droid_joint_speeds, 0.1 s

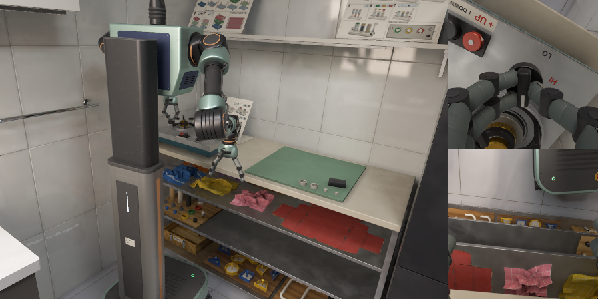R joints -52 19 135 12 -81 -76, 153 -276 867, 0 0 -100, 0 100 0, 126, tips 0 -75 146, 12 74 147, -12 74 147. L joints 28 8 78 10 -106 -76, 561 283 949, 1 -5 -100, -26 97 -5, 6, tips 0 12 145, 12 -11 146, -12 -11 146. Torso joints 837. Base. Camera -1010 -768 1446, 86 38 -34, 42 -91 5

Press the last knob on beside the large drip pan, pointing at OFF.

[-0.02, 0.00, 0.01, -0.01, 0.01, 0.00, 0.00, 0.000, 0.000, 0.000, 0.000, 0.000, 0.000, 0.000, 0.000, 0.000, 0.28, 0.00, -0.47, -0.11, 0.16, -1.10, 1.00, 0.000, 0.000, 0.000, 0.000, 0.000, 0.000, 0.000, 0.000, 0.000, 0.000, 0.000, 0.000, 0.00]
